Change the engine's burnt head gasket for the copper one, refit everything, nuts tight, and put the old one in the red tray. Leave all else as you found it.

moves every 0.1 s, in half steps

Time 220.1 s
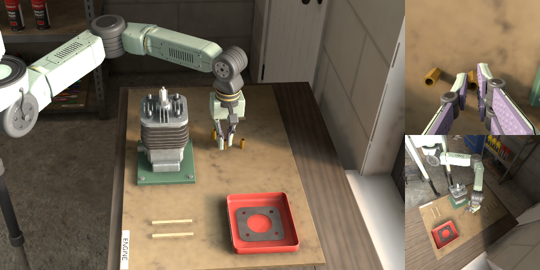C539 R520738533500600500401500484012e441683576

R500496500
R500478500
R500456500500494500500
R500424500500468500500
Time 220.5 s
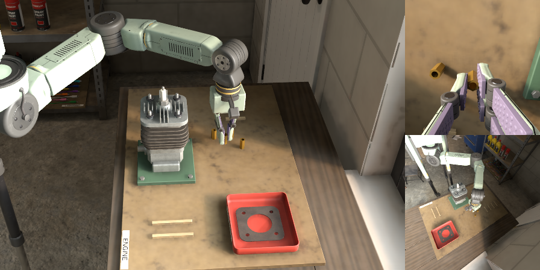C539 R520731533500600500402500480011e441681576

R500400500500440500500
R500384500500416500500
R500384500500402502500
R500382500500394502500
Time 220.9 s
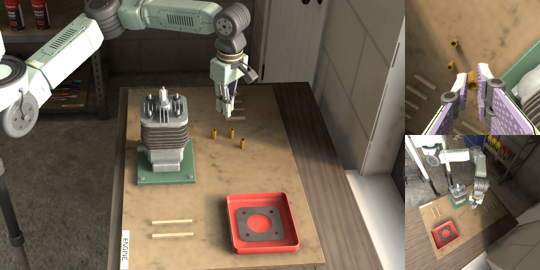C539 R520709533500600500428500430011e440667573

R498384500502392502500
R492392500502394500500
R484398498500392500500
R470414496500394502500
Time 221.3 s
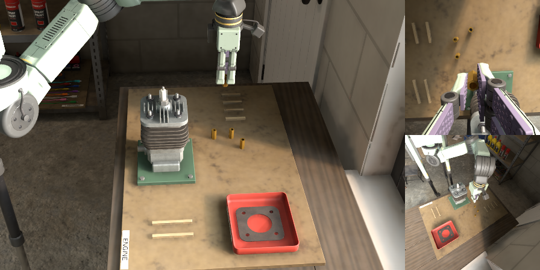C539 R517682533500600500511500401011e438650567

R456426495500392502500e462442490
R438444493500392500500e454464509
R422460491500392502500e450488525
R406478489500394502500e436490531
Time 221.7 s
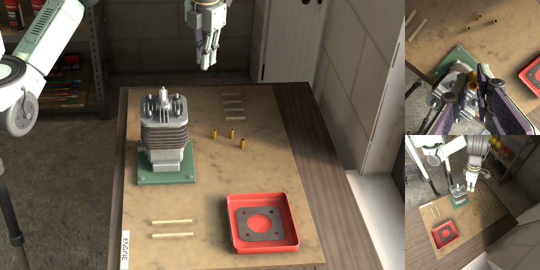C539 R502671531501600500580499440011e428642568

R398492487500398502500e428496535
R388500485498398502500e430512539
R388504485498398504500e444534543
R404514489498402504500e460542538
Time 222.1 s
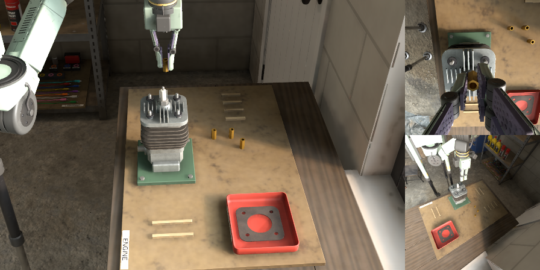C539 R478671527501600500599499513011e413644577

R428526491498412504500e464532528
R456544495498442502500
R482562498500476502500
R498558500
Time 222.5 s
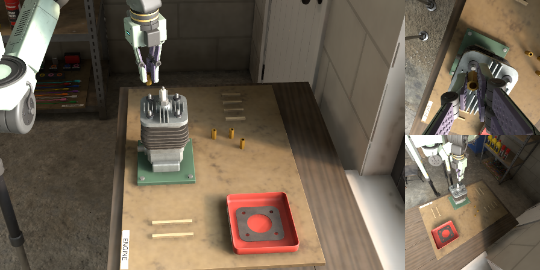C539 R470682526500600500588500547011e405649581

R502544500
R500524500
R500508500
hold
hold
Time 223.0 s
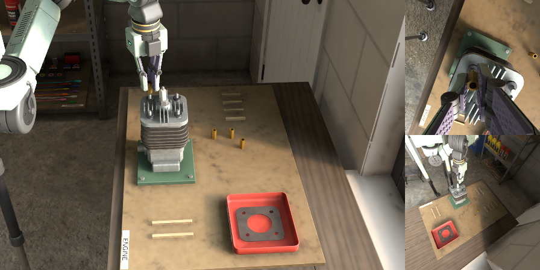C539 R470686526500600500589500546011e405652583

R500500500
R500504500
R500506498
R500508498
R500508500
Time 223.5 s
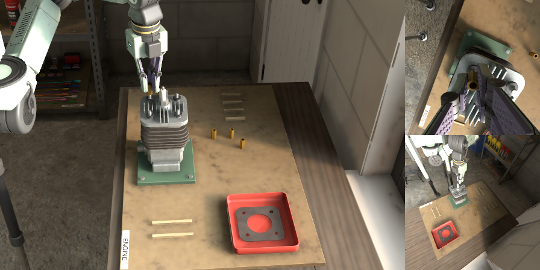C539 R470687526500600500589500546011e405652583

R500508500
R500508500
hold
hold
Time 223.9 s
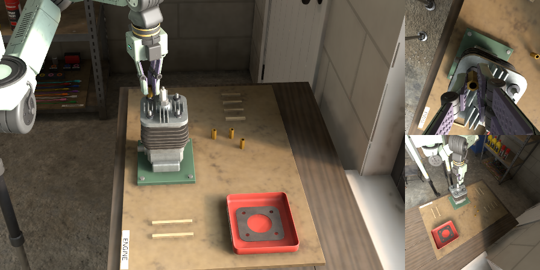C539 R470689526500600500589500546011e405653583

hold
R500500500500546498500e498498500
R500500500500592498500
R500500500500606500500e520528508
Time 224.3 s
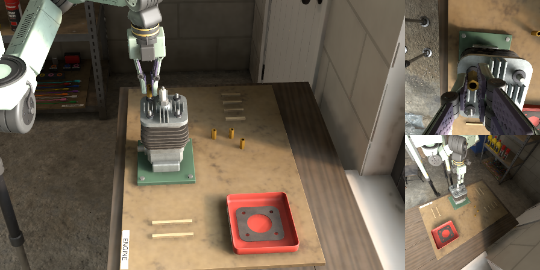C539 R470689526500600500599500514011e406655584

R502500500500608500500e514518504
R500498500500608498500e506508502
R500498500500608498500e500500500
R500498500500612498500e498496498
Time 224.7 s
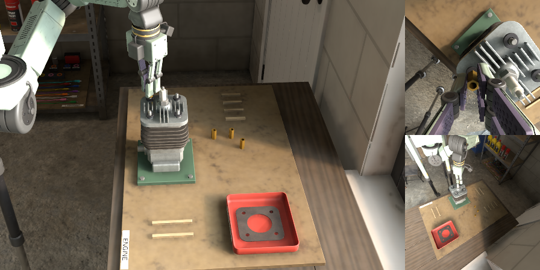C539 R470689526500600500570500428011e408657585

R500498500500610498500e500502500
R500498500500608498500e498496498
R500498500500610500500e496494498
R500498500500608500500e496494498
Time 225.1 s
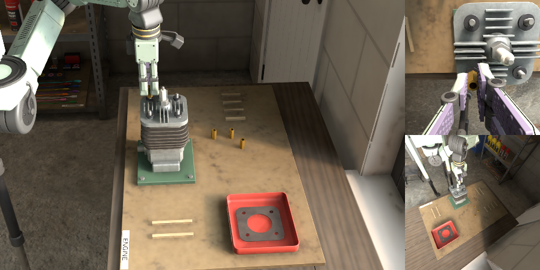C539 R471689526500600500495500400011e408657584

R500498500500608500500e496496500
R500498500498610500500e502502502
R500498500498608500500e504506502
R500498500500610498500e498500500
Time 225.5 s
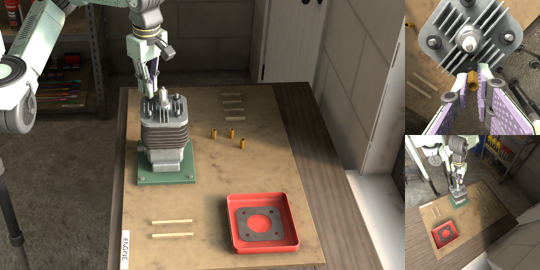C539 R471689526500600500422500437011e408657584

R500498500500610498500e498500500
R500498500500606500500e502502500
R500498500500608500500e502504502
R498498500500608500500e498498500
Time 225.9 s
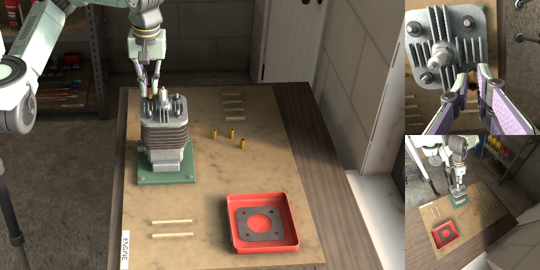C539 R471689526500600500401500514011e408657584

R498498500500612500500e498496500
R498496500500610500500e502502500
R500496500500610500500e502504502
R500496502500608500500e498498500
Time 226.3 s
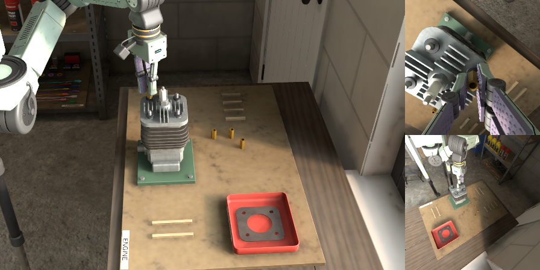C539 R471689526500600500444500583011e408658584

R500496502500610498500e496496500
R500496502500610498500e500502500
R500496502500608500500e504506502
R500496502500610500500e518526506
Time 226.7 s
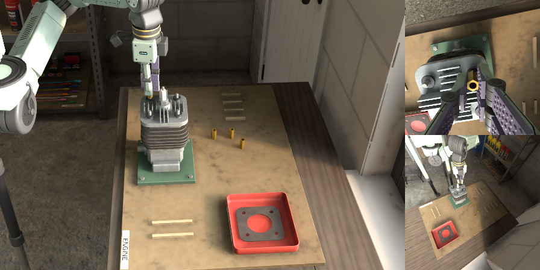C539 R471689526500600500523500597011e409658585

R500496502500604498500e522532506
R500496502500564498500e510516502
R500496502500520500500
hold
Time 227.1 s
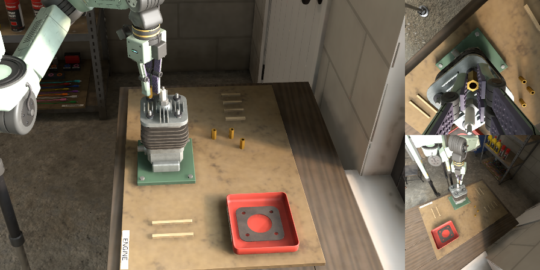C539 R470689526500600500559500581011e411662585

hold
R500500500
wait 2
R500500500500500500500
R500500500500498500510
R500498502500494500508
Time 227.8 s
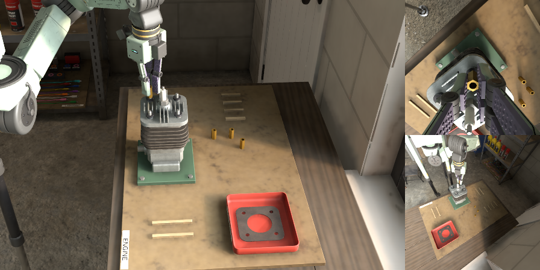C539 R471689526500600500558500581012e412662585

R500496502500476500500
R500498500500434500500
R500500498500398500500e458440486
R500500500500388500500
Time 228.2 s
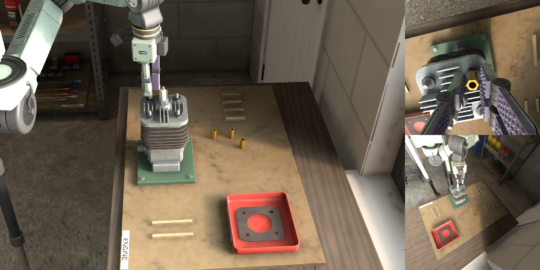C539 R471689526500600500516500599019e406655584

R500498500500388500500e476468490
R500500502500386500500e496498500
R502500500498386500500e504508504
R500500500498386500500e504510504
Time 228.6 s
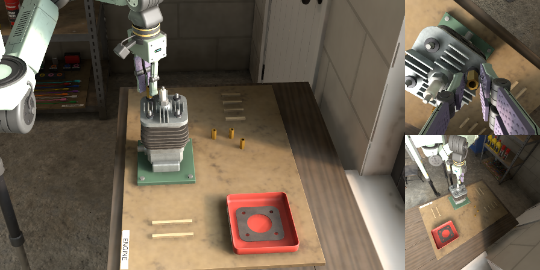C539 R471689526500600500428500569019e404651583

R500500500500388500500e498498498
R500500500500386502500e496494498
R500500500500384502500e500498500
R500500500500388500500e504504502
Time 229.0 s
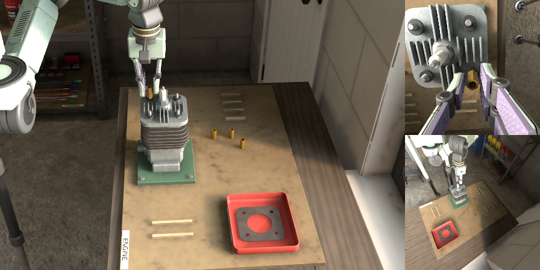C539 R471689526500600500400500490019e404651582

R500500500500388500500e504508502
R500500500500386500500e500500500
R500500500500388502500e498496498
R500500500500386502500e500498500
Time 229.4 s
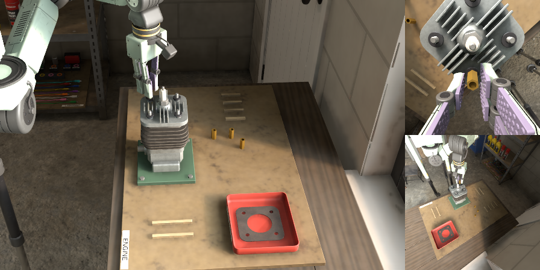C539 R471689526500600500443500418019e404651583

R500500500500386500500e500500500
R500500500500386500500e498500500
R500500500500384500500e500502500
R500498500500388500500e502504502
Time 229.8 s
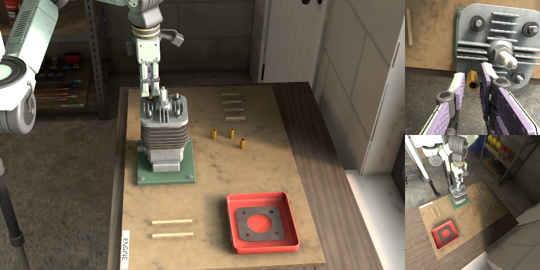C539 R471689526500600500526500403019e404651583

R500500500500388500500e502504502
R500500500500386502500e498496498
R500500500500388502500e498496498
R500500500500384500500e500502502
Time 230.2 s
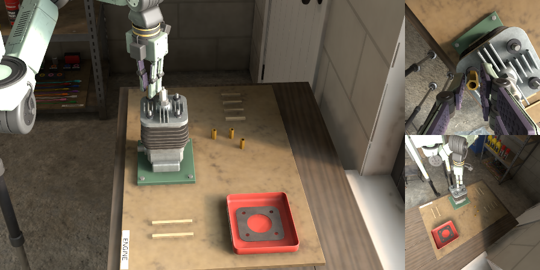C539 R471689526500600500590500457019e404651582

R500500500500404500500e496496500
R500500500500448500500
R500500500500486500500
hold
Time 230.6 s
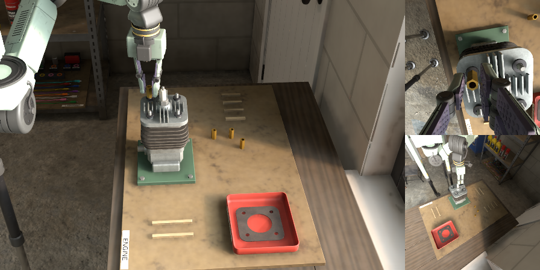C539 R471689526500600500599500490019e403650582

R500500500
R500500500500502500481
R500500500500506500500
R500500500500524500500
R500500500500566500500
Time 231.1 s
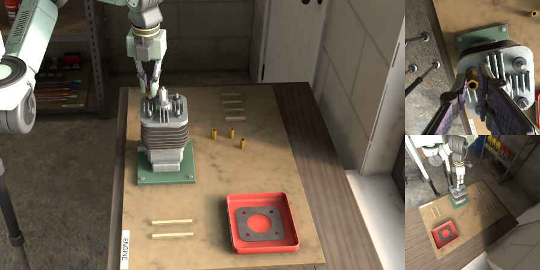C539 R471689526500600500598500481013e404651583

R500500500500598500500e528540512
R500500500500610500500e520528508
R500500500500612500500e508512504
R500500500498614498500e498500500
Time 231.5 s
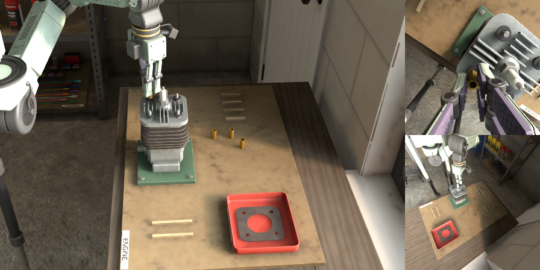C539 R471689526500600500555500416011e408657584

R500500500498614498500e492494498
R500500500500614500500e498498500
R500500500500614500500e502502500
R500500500500612500500e504506502
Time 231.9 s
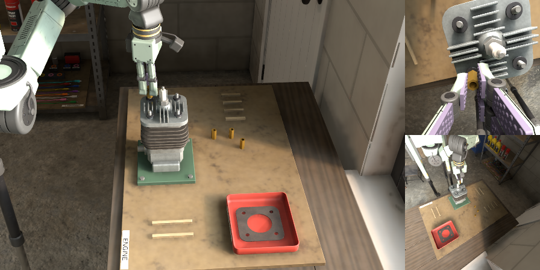C539 R471689526500600500472500404011e408657584

R500500500500612500500e500502502
R498500500498614500500e494496500
R498500500498614500500e492494500
R498500500500614500500e502504502
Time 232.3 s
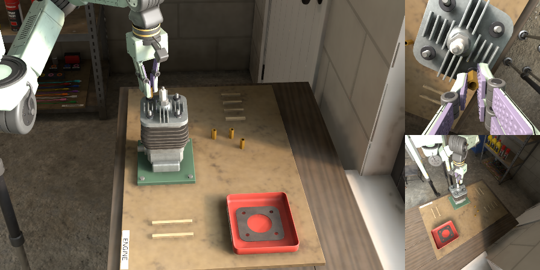C539 R471689526500600500414500449011e407656584

R498500500500612500500e504506502
R498500500500614500500e498500500
R498500500500614498500e496498500
R498500500500610500500e498498500
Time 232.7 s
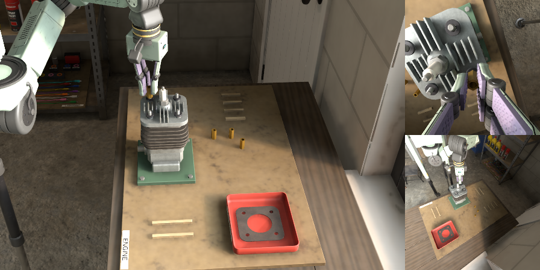C539 R471689526500600500409500541011e408657584

R498500500500614500500e498498500
R498500500500614500500e500504502
R498500502500614500500e500502500
R500500502500612500500e496496500
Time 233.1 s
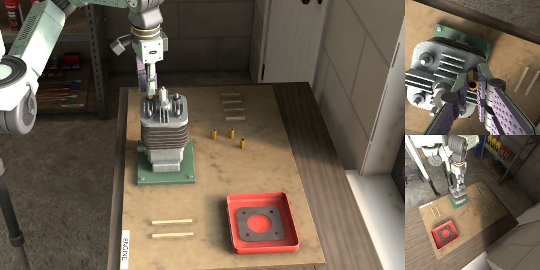C539 R471689526500600500473500596011e408657584

R500500502500612500500e506512504
R500500502500612500500e516526506
R500500502500596500500e510518504
R500500502498550500500
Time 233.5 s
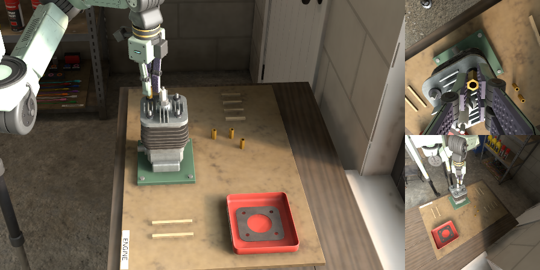C539 R471689526500600500545500589011e410660585

hold
hold
R500500500500494500510
R500500500500484500508
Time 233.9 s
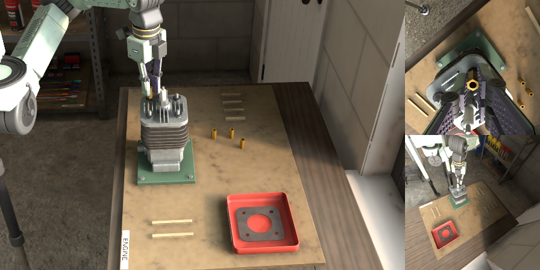C539 R471689526500600500556500583012e410661585

R500500500500446500500e474466494
R500500500500406500500
R500498500500390500500e466450486
R500500500500388500500e482474492
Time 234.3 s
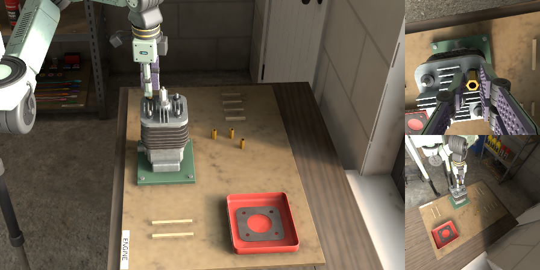C539 R471689526500600500499500600019e404651583

R500500500500386502500e496494498
R500500500500386500500e502506502
R500500500500388500500e502506502
R500500500500386500500e500500500
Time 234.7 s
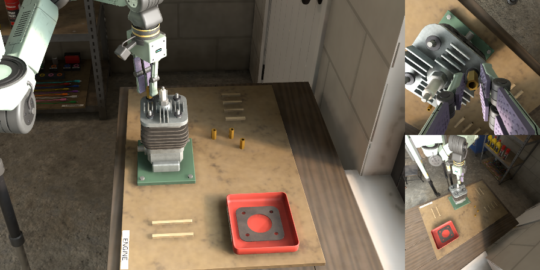C539 R470689526500600500423500564019e404651583

R500500500500386502500e500498500
R500500500500388500500e500500500
R500500500500386500500e500504502
R500500500500386500500e500502500
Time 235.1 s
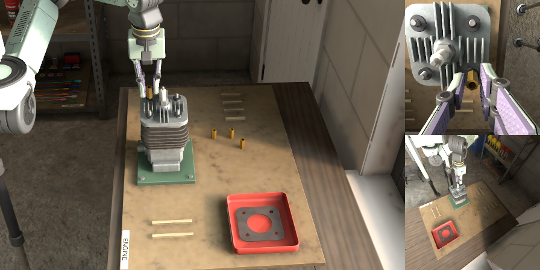C539 R470689526500600500402500482019e404651583

R500500500500388500500e500500500
R500500500500386500500e500500500
R500500500500386502500e502502502
R500500500500388502500e502504502
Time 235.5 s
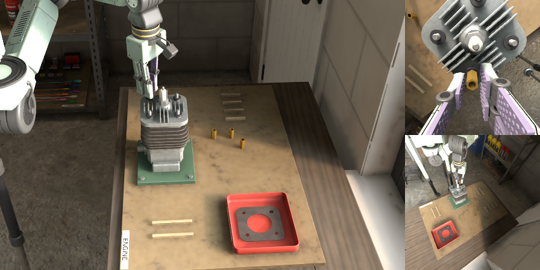C539 R470689526500600500440500420019e404651583

R500500500500384500500e498498500
R500500500500384500500e496498500
R500500500500388500500e500502500
R500500500500386500500e504506502
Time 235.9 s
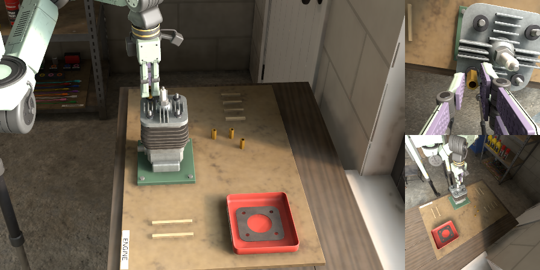C539 R470689526500600500532500405019e404651583

R500500500500386502500e498494498
R500500500500386502500e496490496
R500500500500386500500e500500500
R500500500500392500500e506512504
